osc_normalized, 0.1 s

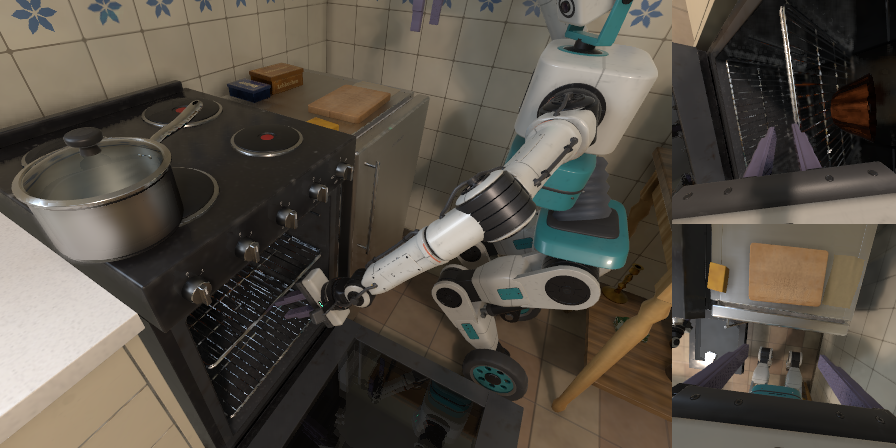R 440 11 1106, 0 0 -100, 0 -100 0, 128. L 471 616 547, 73 10 -67, 67 0 74, 30. Camera 102 1008 1246, 40 -67 -63, -85 -53 3

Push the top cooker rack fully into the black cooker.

[0.000, 0.000, 0.000, 0.000, 0.000, 0.000, -1.00, -0.099, -0.001, 0.012, -0.001, 0.005, -0.002, 0.21]
